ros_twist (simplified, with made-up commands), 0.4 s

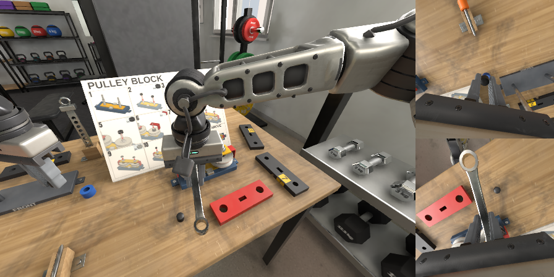R 360 28 92, 0 0 -100, -18 98 0, 17. L 336 325 123, 1 0 -100, 16 99 0, 17. Base. Head 0 36. Camera 128 -1 379, 81 0 -58, -1 -100 0

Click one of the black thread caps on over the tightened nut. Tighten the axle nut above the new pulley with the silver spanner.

right_twist: {linear: {x: -0.012, y: -0.005, z: 0.002}, angular: {x: 0.00, y: 0.00, z: 0.00}}
right_gripper: {position: 0.000}
left_twist: {linear: {x: 0.000, y: 0.000, z: 0.000}, angular: {x: 0.00, y: 0.00, z: 0.00}}
left_gripper: {position: 0.000}
cmd_vel: {linear: {x: 0.000, y: 0.000}, angular: {z: 0.000}}
head: {pan: 0.00, tilt: 0.00}
